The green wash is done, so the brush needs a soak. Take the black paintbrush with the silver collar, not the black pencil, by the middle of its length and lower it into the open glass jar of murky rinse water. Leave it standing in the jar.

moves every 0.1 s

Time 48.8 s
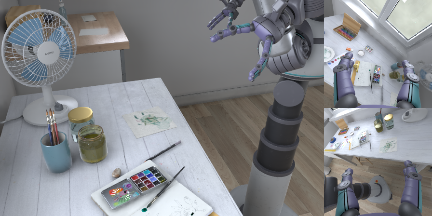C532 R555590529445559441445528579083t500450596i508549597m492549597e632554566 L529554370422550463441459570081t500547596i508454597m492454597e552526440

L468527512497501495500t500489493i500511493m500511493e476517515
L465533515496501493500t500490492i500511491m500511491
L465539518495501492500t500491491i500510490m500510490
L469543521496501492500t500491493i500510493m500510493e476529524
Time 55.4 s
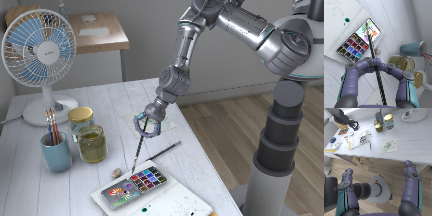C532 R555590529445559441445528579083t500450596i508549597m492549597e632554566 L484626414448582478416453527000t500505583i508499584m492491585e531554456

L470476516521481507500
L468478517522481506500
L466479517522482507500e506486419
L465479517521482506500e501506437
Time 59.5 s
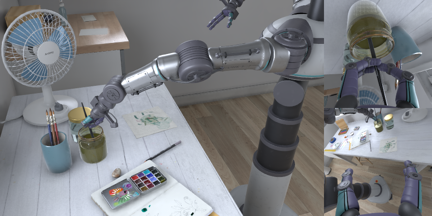C532 R555590529445559441445528579083t500450596i508549597m492549597e631554566 L445636437441580513445473421000t500505584i508499585m492491585e520579424

L505495499t500502500i500498500m500498500
L507493499t500504500i500495500m500497500
L512489498t500507500i500490500m500493500
L518484497t500510501i500487500m500491500
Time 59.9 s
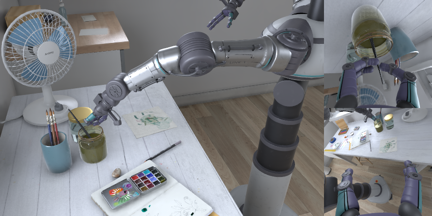C532 R555590529445559441445528579083t500450596i508549597m492549597e631554566 L448633436441580513445472421006t500509583i508494584m492488585e521572421

L523479496t500511501i500486500m500489500
L526476495t500512500i500486500m500488500
L527477494t500512500i500487500m500488502
L525478495t500512501i500488502m500487505
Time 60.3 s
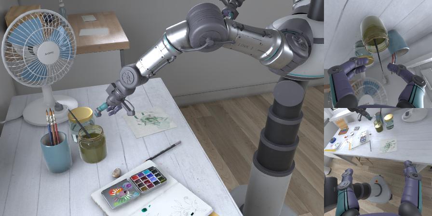C532 R555590529445559441445528579083t500450596i508549597m492549597e631554566 L459623434441580513445472421034t500522584i508479585m492475585e526555418

L519483496t500512504i500488504m500488507
L513489497m500493505
L507494498m500498501
Lm500501499
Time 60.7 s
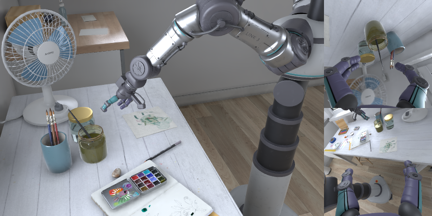C532 R555590529445559441445528579083t500450596i508549597m492549597e631554566 L465618432441580513445472421056t500533588i508468588m492464592e531547418

Lm500502497
Lm500502498
hold
hold
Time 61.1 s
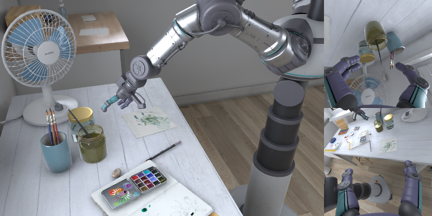C532 R555590529445559441445528579083t500450596i508549597m492549597e631554566 L465618432441580513445472421056t500534588i508467589m492467589e531547418

hold
hold
hold
hold
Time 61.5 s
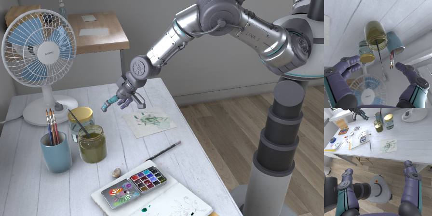C532 R555590529445559441445528579083t500450596i508549597m492549597e631554566 L465618432441580513445472421056t500534588i508467589m492467589e531547418

done
